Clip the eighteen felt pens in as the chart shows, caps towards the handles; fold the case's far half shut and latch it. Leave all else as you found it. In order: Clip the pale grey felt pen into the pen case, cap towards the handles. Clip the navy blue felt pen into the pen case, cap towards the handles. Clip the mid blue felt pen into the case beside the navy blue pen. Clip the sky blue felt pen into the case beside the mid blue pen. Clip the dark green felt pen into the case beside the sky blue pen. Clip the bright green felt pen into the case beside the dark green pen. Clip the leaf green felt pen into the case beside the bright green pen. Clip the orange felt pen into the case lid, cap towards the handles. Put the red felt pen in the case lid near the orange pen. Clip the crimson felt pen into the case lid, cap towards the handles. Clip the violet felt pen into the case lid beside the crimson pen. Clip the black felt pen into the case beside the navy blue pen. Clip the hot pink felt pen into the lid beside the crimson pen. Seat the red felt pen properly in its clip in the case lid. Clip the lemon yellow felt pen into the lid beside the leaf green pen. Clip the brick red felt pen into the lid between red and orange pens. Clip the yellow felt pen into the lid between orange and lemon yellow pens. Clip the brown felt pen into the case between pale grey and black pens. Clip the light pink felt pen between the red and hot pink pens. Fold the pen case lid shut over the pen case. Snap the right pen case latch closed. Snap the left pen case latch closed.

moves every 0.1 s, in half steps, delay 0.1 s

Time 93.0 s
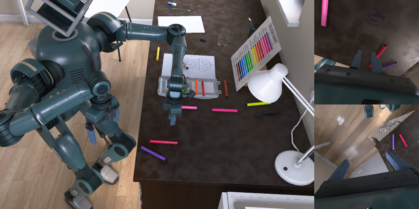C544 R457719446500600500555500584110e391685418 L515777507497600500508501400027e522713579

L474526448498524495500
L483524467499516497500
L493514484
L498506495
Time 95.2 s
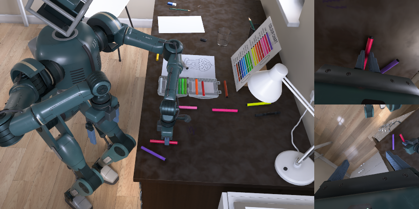C544 R457719446500600500555500584110e391685418 L513793496500600500492500400011e519721568

hold
L501488503
L503468508500496500500
L514448525500486500500
L530438553500474500500
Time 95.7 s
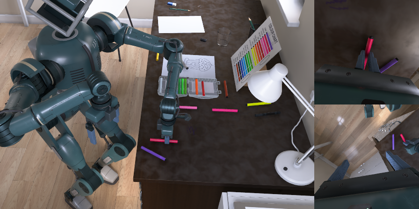C544 R457719446500600500555500584110e391685418 L513789497500600500494500400011e520718571

L542444578500464500500
L547456591500456500500e511468595
L549470596500454500500
L551478598502454501500
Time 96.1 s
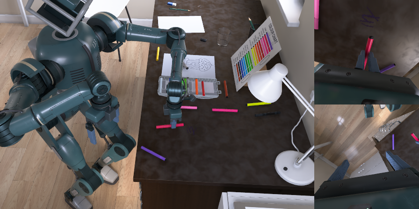C544 R457719446500600500555500584110e391686418 L524777516501600499526499404011e523712591

L552482601502452501500
L551484598500452500500
L551488598500452500500
L552492599500452500500e476486581
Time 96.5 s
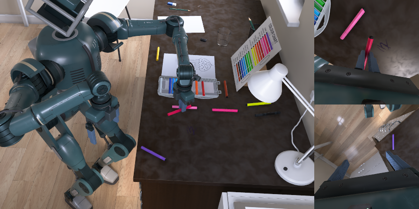C544 R457719446500600500555500584110e391685418 L535774538500600499559499419011e519710611

L552494599502452501500
L552494601502452501500
L552496601500452500500
L552500601500454500500
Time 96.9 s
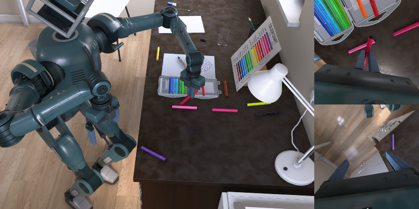C544 R457719446500600500554500584110e391686418 L546773559500600500583500445011e513709626

L552504601500452500500
L552508601500452500500e470498542
L548512593501456498500e479494530
L542514582501462498500
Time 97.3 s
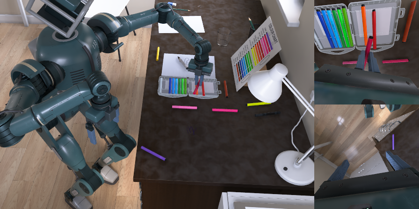C544 R457718446500600500555500584110e391685418 L556774578500600499596500473011e507708635

L533518563500470500500
L523522544500478500500
L512518522501488498500
L504508510
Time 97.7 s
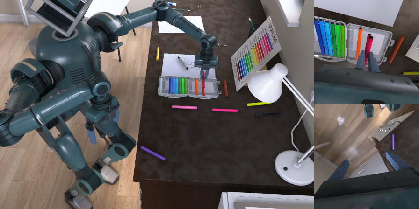C544 R457719446500600500555500584110e391685418 L562778590500600499600500494011e505709637

L501502503
hold
hold
L497518501501500503500
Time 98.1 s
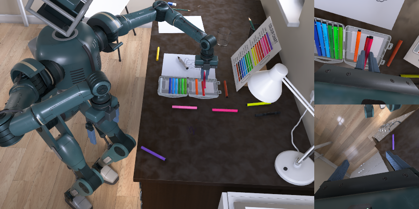C544 R457719446500600500555500584110e391685418 L562779590501600499600499494011e505709637

L497536501
L497542501
L497536501
L499528502
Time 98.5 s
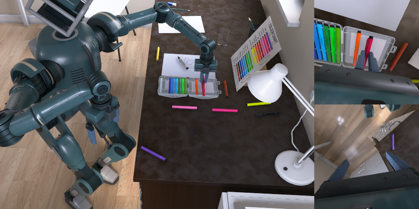C544 R457719446500600500555500584110e391685418 L562787591500600499600500494012e506711636

L500522500
L500520500
L499520502
hold
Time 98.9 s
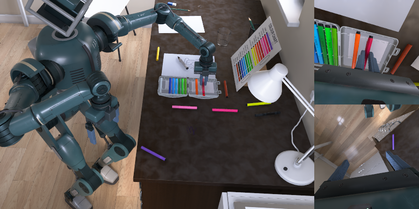C544 R457719446500600500554500584110e391685418 L562789591500600499600500494012e506712636

hold
hold
L499508502
L500500500
L508494501
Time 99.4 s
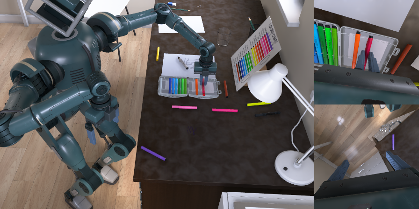C544 R457719446500600500555500584110e391686418 L562789591500600499600500494012e506712636

L520488499
L529490497
L536496497
L538500498
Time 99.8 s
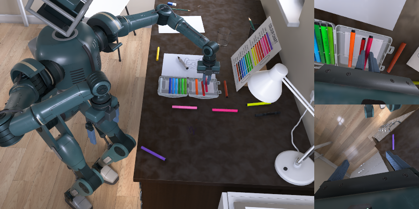C544 R457719446500600500555500584110e391685418 L567787590499600500600501494012e509712632

L538500498
L529506499
L517512500
L508512501
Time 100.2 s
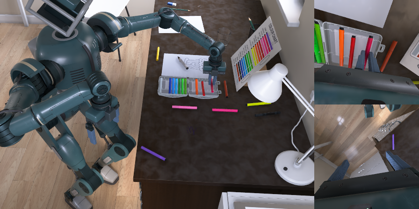C544 R457719446500600500555500584110e391685418 L574789590499600500600501494012e512714627

L503508499
hold
hold
hold
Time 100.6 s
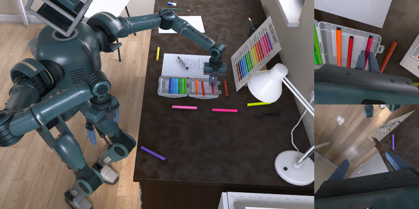C544 R457719446500600500555500584110e391685418 L574790590500600500600500494012e512714627

hold
hold
L498502499
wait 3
L500502500499498502515
hold
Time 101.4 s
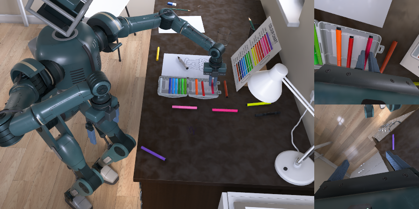C544 R457719446500600500555500584110e391685418 L574790590499600500600501494014e512714627

L500500500500500500500
hold
L499488497
L497470492500498500500
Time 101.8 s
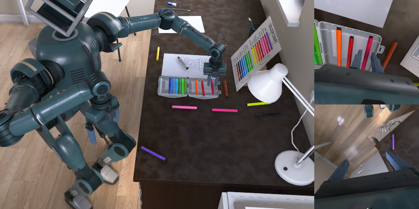C544 R457719446500600500555500584110e391685418 L574789590499600500600501494027e512714627

L485452474500492500500e496478509
L467446450500486500500e497476507
L451450428500482500500e498482504
L444462419500478500500e504486495
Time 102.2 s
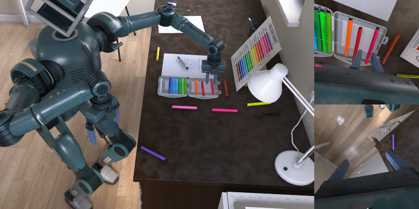C544 R457719446500600500555500584110e391685418 L566777578500600500600500505027e511710628

L442476416499476502500
L442484414499476502500
L441488411500478500500
L441490411500478500500
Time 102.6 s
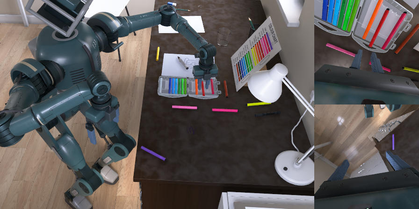C544 R457719446500600500555500584110e391686418 L553774560500600500598500522027e514709624

L440492413499476502500
L439494412499476502500e522496453
L439498410500476500500e521494448
L441498411500476500500
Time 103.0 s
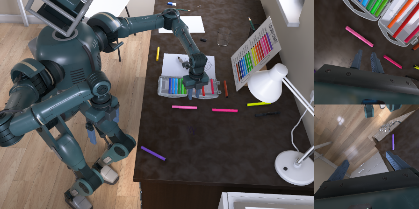C544 R457719446500600500555500584110e391685418 L540773541500600500592500539027e518708614

L439500412499476502500
L439500412499476502500
L439502410500476500500
L441504411500476500500e511500420
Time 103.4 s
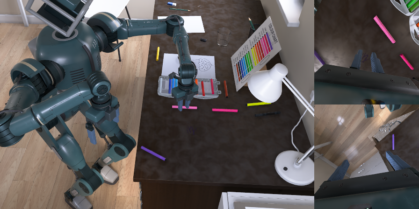C544 R457719446500600500555500584110e391686418 L527773522500600501584500555027e522710598

L442506414499476502500
L440506413497476501500
L439510412498476499500
L440512413500476500500
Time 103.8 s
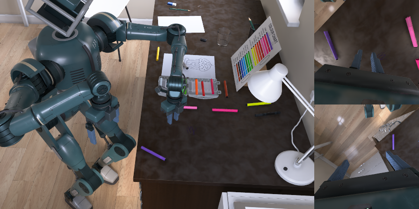C544 R457719446500600500555500584110e391686418 L516774506500600500574500567027e522711580

L440514415500476500500e484508411
L442516416500478500500e477508408
L444518421500480500500e473512418
L451522430499480502500e471518428
